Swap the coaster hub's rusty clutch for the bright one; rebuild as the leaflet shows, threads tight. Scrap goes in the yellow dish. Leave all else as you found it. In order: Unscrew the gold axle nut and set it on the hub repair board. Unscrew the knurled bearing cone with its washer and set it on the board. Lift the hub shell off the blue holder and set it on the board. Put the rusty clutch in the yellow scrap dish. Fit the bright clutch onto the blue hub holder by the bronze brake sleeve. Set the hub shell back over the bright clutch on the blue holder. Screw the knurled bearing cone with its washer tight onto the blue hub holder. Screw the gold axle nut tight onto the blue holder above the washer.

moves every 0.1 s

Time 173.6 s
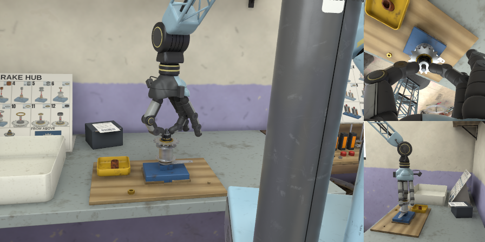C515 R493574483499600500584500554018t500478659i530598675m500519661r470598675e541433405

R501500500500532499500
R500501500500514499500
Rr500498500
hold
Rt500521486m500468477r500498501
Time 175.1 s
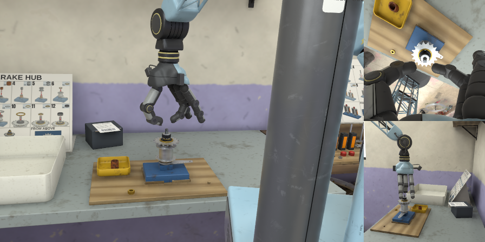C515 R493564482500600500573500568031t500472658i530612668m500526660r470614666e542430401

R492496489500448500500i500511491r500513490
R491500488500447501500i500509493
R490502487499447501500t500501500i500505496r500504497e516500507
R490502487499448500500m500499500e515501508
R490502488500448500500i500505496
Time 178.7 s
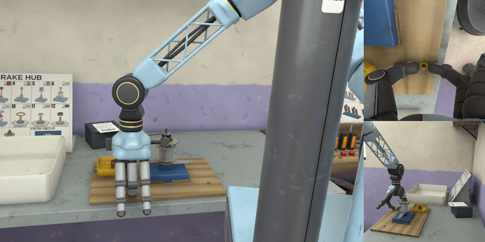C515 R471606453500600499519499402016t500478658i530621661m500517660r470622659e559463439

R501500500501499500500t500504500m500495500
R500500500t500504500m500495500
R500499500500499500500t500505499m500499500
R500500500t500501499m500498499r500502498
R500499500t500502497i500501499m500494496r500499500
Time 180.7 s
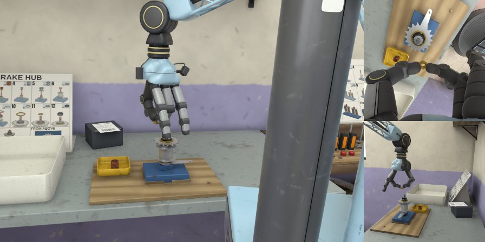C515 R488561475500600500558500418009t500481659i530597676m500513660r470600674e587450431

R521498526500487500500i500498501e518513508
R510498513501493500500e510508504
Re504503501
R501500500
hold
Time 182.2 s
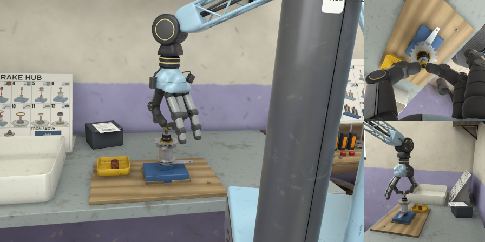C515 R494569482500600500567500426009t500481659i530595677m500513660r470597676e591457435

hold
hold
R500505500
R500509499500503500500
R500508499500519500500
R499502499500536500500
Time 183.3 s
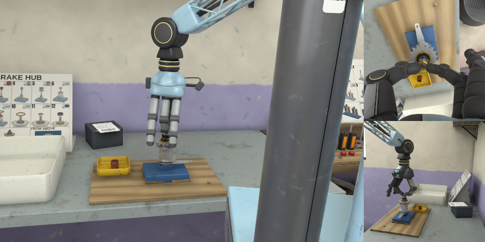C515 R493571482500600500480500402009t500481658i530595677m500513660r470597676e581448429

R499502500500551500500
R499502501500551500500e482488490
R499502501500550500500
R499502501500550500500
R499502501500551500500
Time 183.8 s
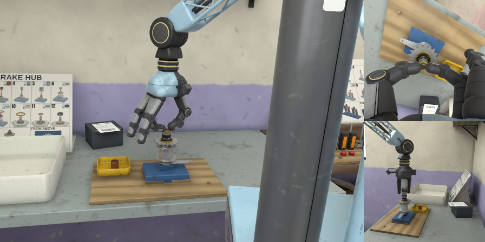C515 R493571482500600500412500453009t500481658i530595677m500513660r470597676e572441423

R499502501500551500500
R500502502500551500500
R500502502500551500500
R500502502500551500500
R501502501500550500500
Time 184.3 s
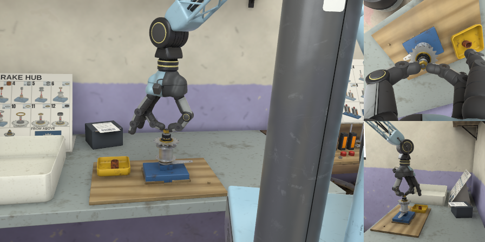C515 R492571483500600500408500540009t500481658i530595677m500513660r470597676e561436416

R501502501500550500500
R501502501500551500500e484496492
R501502501500551500500
R502502501500551500500
R502502500500550500500
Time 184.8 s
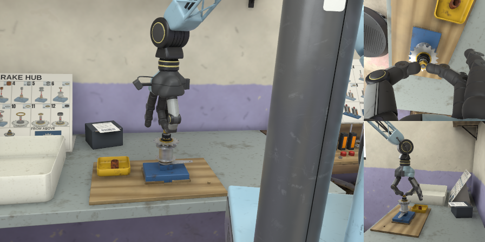C515 R493571483500600500465500594009t500481658i530595677m500513660r470597676e553434411

R502502500500551499500
R502502500500551499500
R502501500500551499500
R502501499500550500500
R501502499500550500500
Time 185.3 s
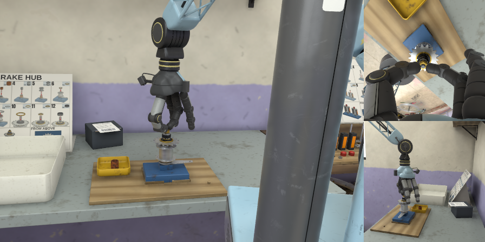C515 R493571483500600500559500581009t500480658i530595677m500513660r470597676e544432405

R501502499500551500500
R501501499500551499500
R501501498500551499500
R501502498500550499500
R500502498500550500500e485501492
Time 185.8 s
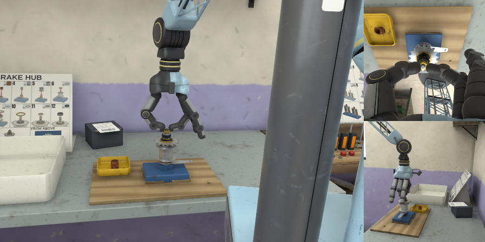C515 R494571483500600500599500514009t500480658i530595677m500513660r470597676e535432400

R500501498500551499500
R500501499500551499500
R499502499500550499500
R499501499500538500500
R500501499500519500500
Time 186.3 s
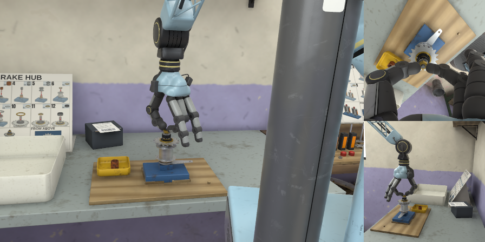C515 R494571482500600500571500429009t500481658i530595677m500513660r470597676e527433395

hold
hold
R499501500t500505498m500492496r500499500
R499501501499496500500t500501499m500498499
R499501501499480500500t500499500m500501500r500501500
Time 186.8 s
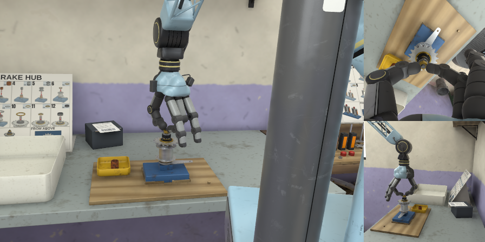C515 R493571482500600500571500429010t500481658i530595677m500513660r470596676e527433395

R499501501500462500500r500501500
R500501501500451500500t500498500m500501500
R500501501500449500500t500498500
R500501501500450501500t500495500m500503500
R500500500500450501500t500495500i500511494m500506500r500510494
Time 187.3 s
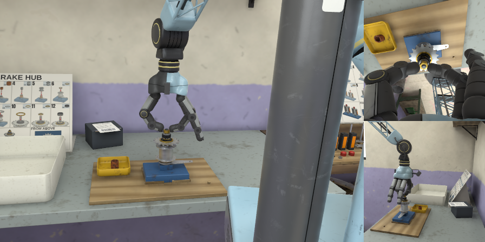C515 R493571483500600500600500506016t500478658i530595677m500517660r470597676e534432400

R500500500500450501500t500497500i500517491m500506500r500515491
R500500501500450500500t500501500i500523486r500516490e520500511
R500499501500450500500m500501500r500516489
R500499501500450501500i500510492r500514490
R500500500500450501500i500506494r500510492
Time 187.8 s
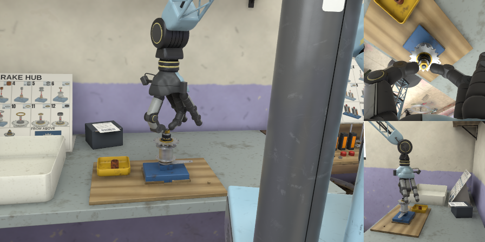C515 R493571483500600500557500582021t500477658i530619662m500521660r470621660e544432405

R500500500500450500500i500506495m500499500
R500500500500450500500r500502498
R499500500499451500500i500503497r500504496
R500500500499451500500
R500500500500450501500i500501499
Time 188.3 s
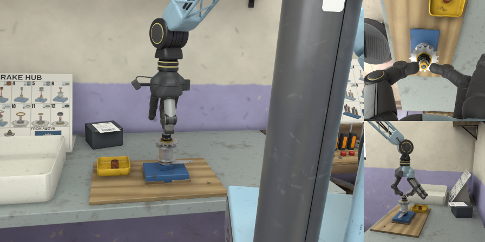C515 R493571483501600500473500596020t500477658i530621661m500521660r470622660e552434410

R500500500500450501500i500503497
R500500500500450500500i500503497r500503497
R500500500500450500500i500505496e520507512
R500500499500450500500
R501500499500451500500i500505496
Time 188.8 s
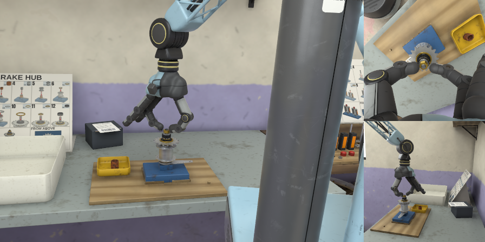C515 R493571483500600500412500547020t500477658i530622659m500521660r470621660e561436416

R500500499500451500500r500503497
R500500500500450500500
R501499500499450500500
R500500500499450500500r500503497
R499501499500450501500e522513514
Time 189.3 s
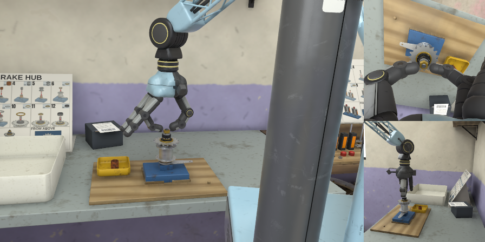C515 R493571483500600500412500452020t500477658i530625657m500521660r470619662e570441422

R500500499500450501500r500503497
R502500499500451500500r500503497
R500500500500451500500r500506494
R500500500500450500500
R501499500500450500500
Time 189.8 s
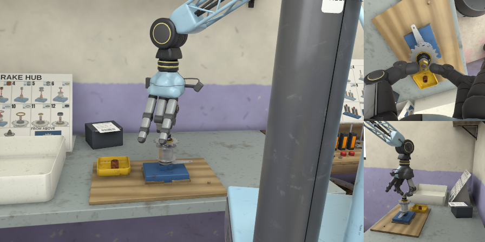C515 R493571482500600500473500404020t500477658i530625657m500521660r470618663e580447429

R501500500500451500500
R500501500500452500500e519519514
R500500501500453500500
R501500500500453500500
R501500500500464500500
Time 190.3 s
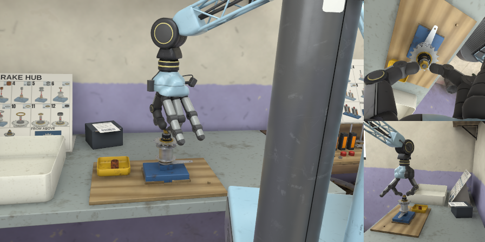C515 R493571482500600500561500421020t500477658i530625657m500521660r470619662e589456436

R500500500
R500500500500496500500
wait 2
Rm500499500
Rt500504500m500496500
R501500499500501500500t500505500m500495500
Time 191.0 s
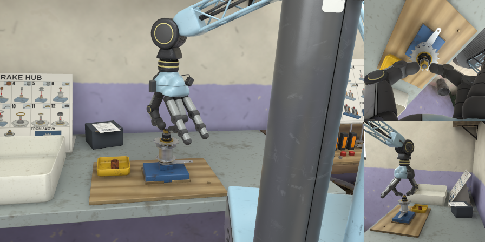C515 R493571483500600500568500426019t500478658i530625657m500520660r470619662e590458437

Rm500495500
Rt500504500m500495500
R500499500500501500500t500499500m500495500
Rt500500499m500499499
Rt500502498i500498502m500496497r500505496
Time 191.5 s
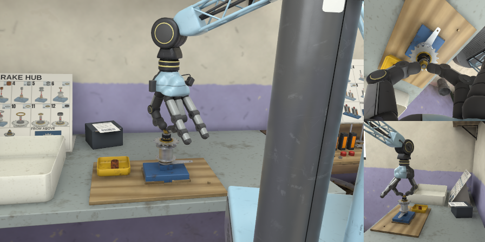C515 R493571482500600500566500425011t500481659i530625657m500515661r470619662e590457436

R500501500500504500500t500503498i500495504m500495497r500502498
R500500499500520500500t500504498i500493506m500494497r500499501
R500500499500537500500i500493506m500493497r500496503
R500500499500546500500t500505497i500492506m500492496r500496503e487485490
R500500500500547500500i500492506m500492496r500495503
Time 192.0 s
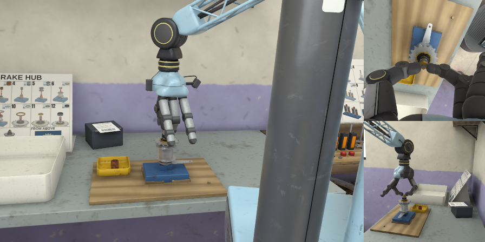C515 R493571482500600500529500404010t500481658i530617664m500514660r470616664e586453433

R500500500500548500500t500506497i500493505m500491496r500493505
R499500500500549500500t500507497i500492505r500492505
R499500500500550500500i500492505m500490495r500492505
R499500500500550500500i500493504r500492505
R499500500500550500500i500493504r500492504
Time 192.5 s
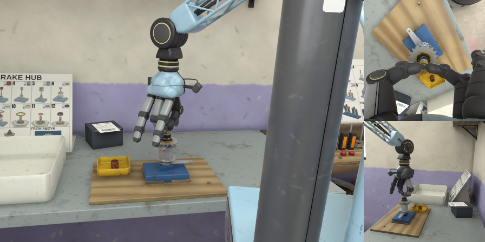C515 R493571482500600500445500416009t500481658i530605671m500514660r470606671e577445426

R500500500500549500500
R500500500500549500500i500494503r500495502e483490490
R500500501500550500500r500495502
R500501501500550500500
R500500500500550500500i500497501r500496502
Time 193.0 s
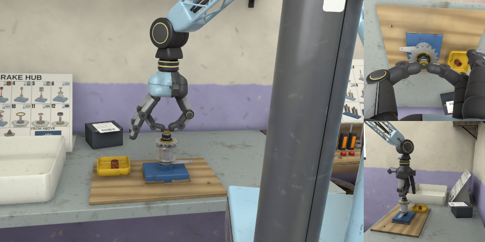C515 R493571483500600500401500490009t500481658i530598675m500514660r470597675e568439420

R500500500500550500500
R500501500500550500500i500497501
R500501500500549500500
R501500500500549500500
R501500500500550499500
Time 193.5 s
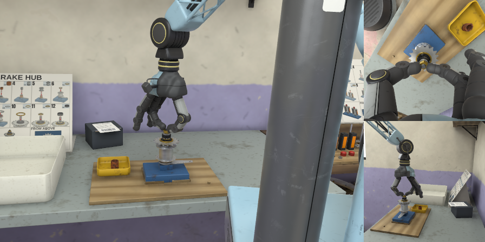C515 R493571483499600500429500571009t500482658i530595676m500514660r470594676e558435414

R501501500500550499500
R501501500500550500500e485497492
R501500500500550500500
R501500500500550500500
R501501499500549499500
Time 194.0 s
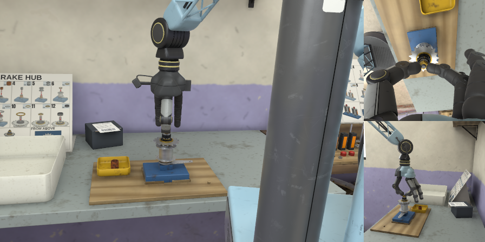C515 R493571483500600500502500600009t500482659i530595676m500514660r470594676e550433409

R501501499500549499500
R501501499500550499500
R501500499500550500500
R501500499500550500500
R501500499500550500500
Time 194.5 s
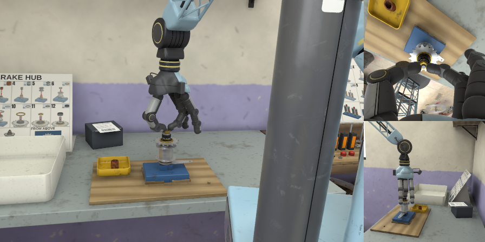C515 R493571483500600500584501554009t500482659i530595676m500514660r470594676e541432403

R500500499500550499500
R500500499500549499500
R500500499500549499500
R500500499500550499500e485501492
R500500499500550500500
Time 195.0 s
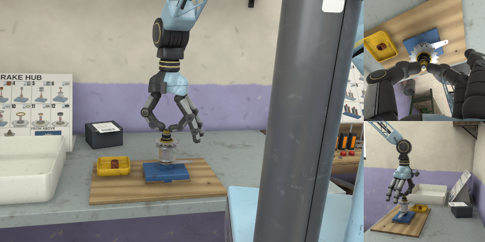C515 R493571483500600500595500469009t500482659i530595676m500514660r470594676e532432398

R500500499500550500500
R500500499500537499500
R500500499500518499500
hold
hold
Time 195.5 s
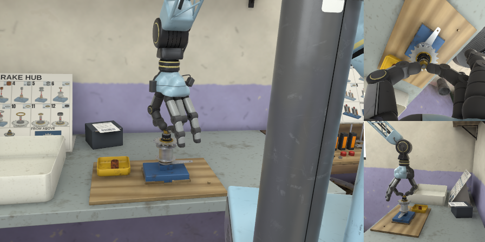C515 R493571482500600500567500426009t500482659i530595676m500514660r470594676e527433395

R500500500t500505497m500493497
R499500501500496500500t500501499m500498499
R499500501500479500500t500499500m500501500
R499501501500461500500
R500501500500451500500t500498500m500501500
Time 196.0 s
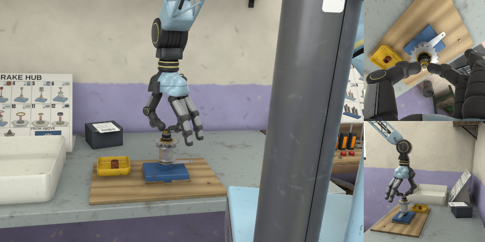C515 R493571482501600500589500455012t500481658i530595676m500516661r470594676e529433397

R501500500500450501500t500498500
R500500500500450501500t500496500m500503499
R500500501500450500500t500496500i500511494m500505499r500511494
R500500500500450500500t500497500i500517491m500506499r500519489
R501499500500450500500i500517491m500503500r500523486
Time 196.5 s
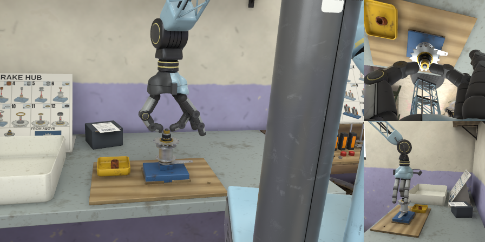C515 R493571482501600500591499541021t500477658i530607670m500521660r470607670e538432402

R501499500500450501500i500516490r500519487
R500500500500450501500i500514490r500513491
R500500500500450500500i500511491m500499500r500507494
R501500500500450500500r500504497e520502512
R501500500499450500500t500501500r500502498
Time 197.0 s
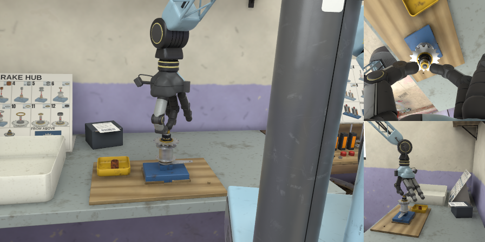C515 R493571482500600501525499597021t500477658i530622660m500521660r470624657e547432407

R501500500499451500500i500504497
R500500500500451501500
R500500500500450501500i500502498r500503497
R501500500500450500500i500501499r500503497
R500500500500450500500
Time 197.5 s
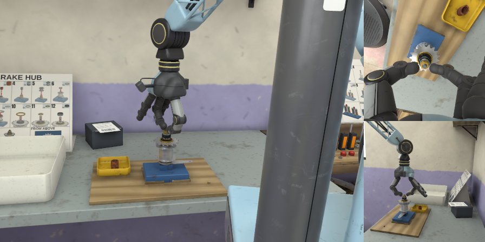C515 R493571483500600500441500580020t500477658i530625657m500521660r470621660e556434412

R500500500500450500500
R501500500500450500500
R501500500500451500500r500503497
R500500500499451500500e522510513
R500500500499450500500
